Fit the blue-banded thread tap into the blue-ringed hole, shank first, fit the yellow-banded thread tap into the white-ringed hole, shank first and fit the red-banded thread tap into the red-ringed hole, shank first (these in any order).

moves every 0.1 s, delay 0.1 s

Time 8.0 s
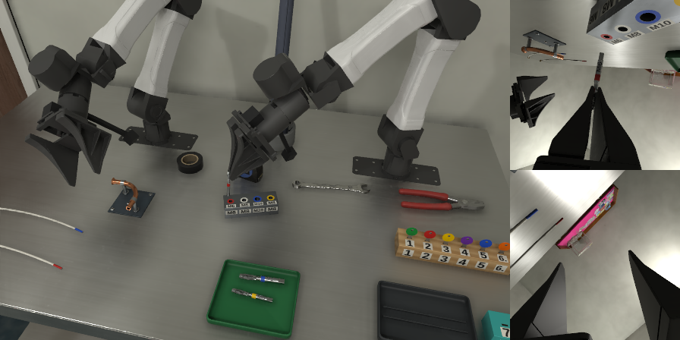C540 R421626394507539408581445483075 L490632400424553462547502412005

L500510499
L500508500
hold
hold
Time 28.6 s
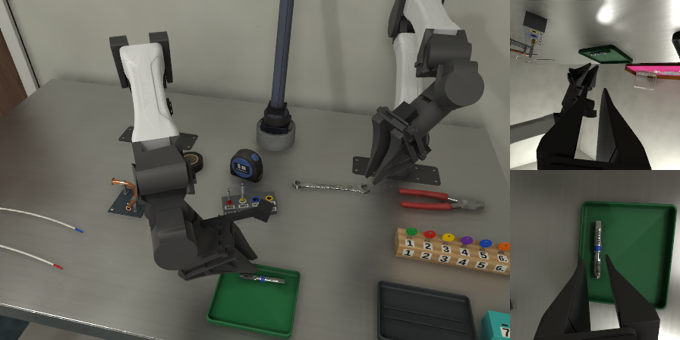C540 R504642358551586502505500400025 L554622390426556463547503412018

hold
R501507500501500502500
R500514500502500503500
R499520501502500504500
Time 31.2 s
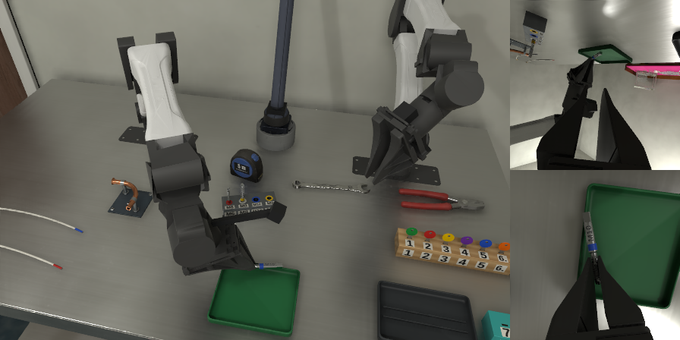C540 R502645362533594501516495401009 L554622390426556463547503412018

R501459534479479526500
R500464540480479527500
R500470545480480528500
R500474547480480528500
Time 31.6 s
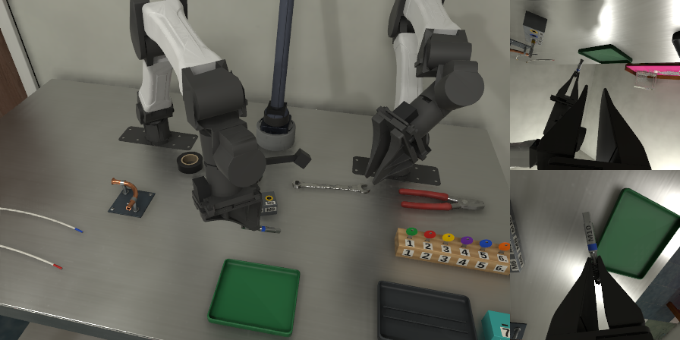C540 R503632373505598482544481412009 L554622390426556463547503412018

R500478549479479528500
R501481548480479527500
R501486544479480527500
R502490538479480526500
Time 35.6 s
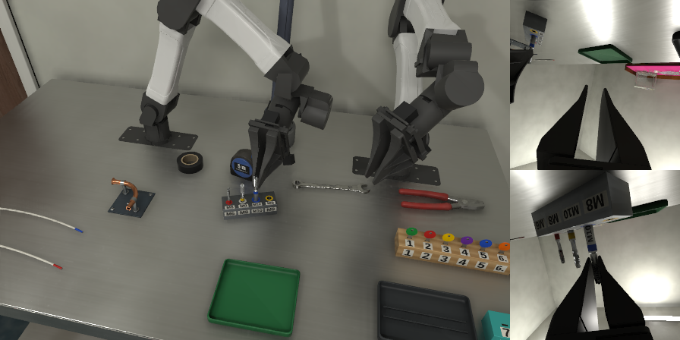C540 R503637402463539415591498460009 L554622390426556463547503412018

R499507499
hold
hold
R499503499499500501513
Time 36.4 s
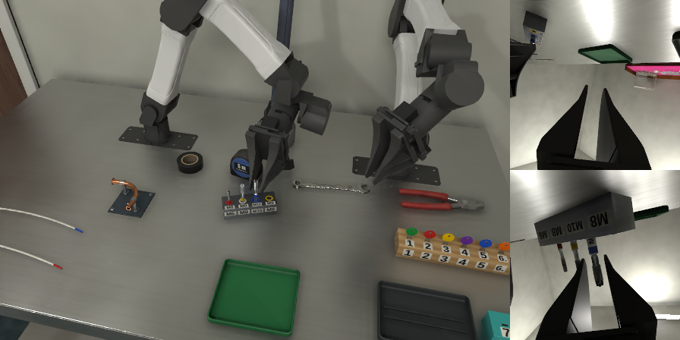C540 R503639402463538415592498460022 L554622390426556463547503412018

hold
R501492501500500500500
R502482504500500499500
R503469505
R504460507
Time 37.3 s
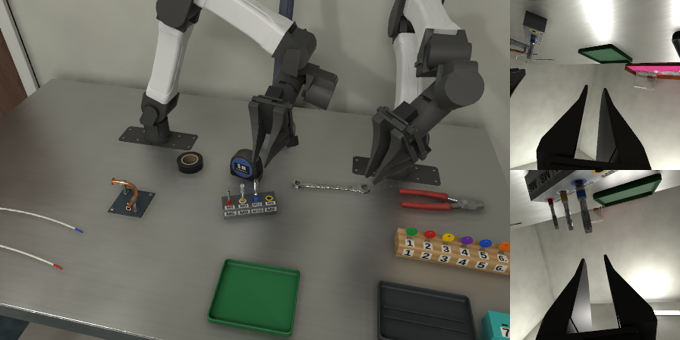C540 R505623405464538415592498460022 L554622390426556463547503412018

R500485503
hold
hold
hold
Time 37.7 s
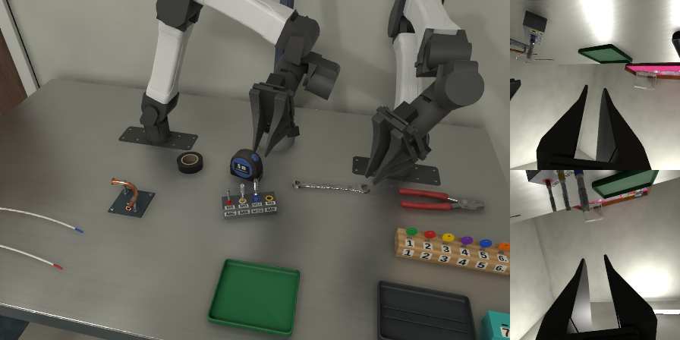C540 R504618406463537415592498460022 L554622390426556463547503412018

hold
hold
hold
hold
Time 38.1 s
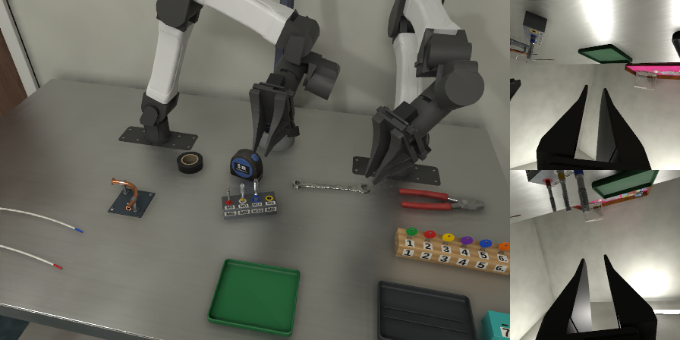C540 R504618406463537415592498460022 L554622390426556463547503412018

hold
hold
hold
hold
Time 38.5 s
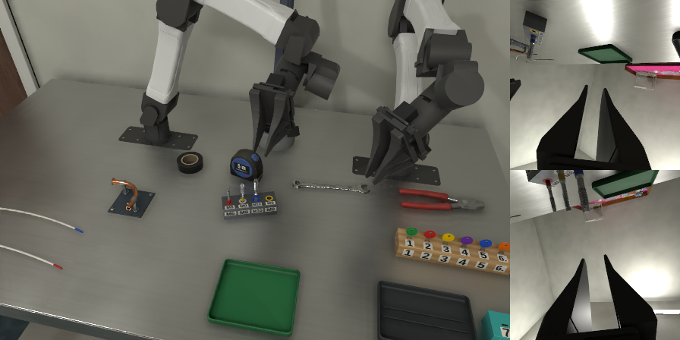C540 R504618406463537415592498460022 L554622390426556463547503412018

done
